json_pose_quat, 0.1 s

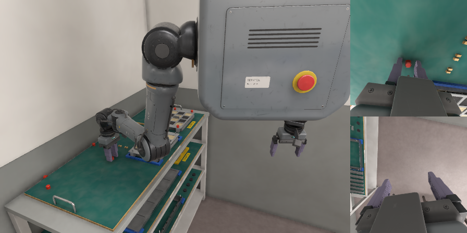R 283 -220 101, 20 0 -98, 1 -100 0, 94. L 339 557 29, 0 0 -100, 94 -35 0, 32. Base. Camera -570 177 656, 91 7 -41, 6 -100 -3
{"right": {"position": [0.283, -0.220, 0.101], "rotation": [0.000, 0.995, 0.003, 0.100], "gripper": 0.094}, "left": {"position": [0.339, 0.557, 0.029], "rotation": [0.001, 0.823, 0.568, -0.001], "gripper": 0.032}, "base": [0.000, 0.000, 0.000]}

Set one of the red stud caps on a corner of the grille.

{"left": {"position": [0.338, 0.557, 0.028], "rotation": [0.001, 0.822, 0.569, 0.000], "gripper": 0.000}}
